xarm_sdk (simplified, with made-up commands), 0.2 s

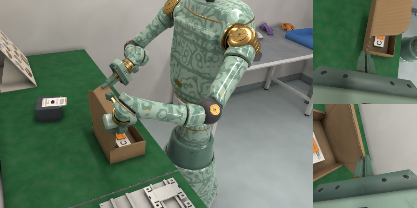R 493 -55 256, 86 18 -48, 50 -2 87, 2. L 548 177 202, 1 -53 -84, -100 5 -4, 2. Base. Camera 869 977 880, -45 -71 -54, -87 49 7
right.set_servo_cartesian([493.4, -55.1, 255.7, 119.1, -6.3, 98.5])
right.set_gripper_position(17)
left.set_servo_cartesian([548.3, 177.4, 202.1, -177.5, -32.2, -94.1])
left.set_gripper_position(14)
base.move(0.0, 0.0, 0.0)

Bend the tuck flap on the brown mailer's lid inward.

right.set_servo_cartesian([487.6, -55.5, 242.2, 103.4, -3.1, 99.8])
right.set_gripper_position(0)
left.set_servo_cartesian([547.9, 178.0, 201.8, -178.2, -32.6, -93.6])
left.set_gripper_position(0)
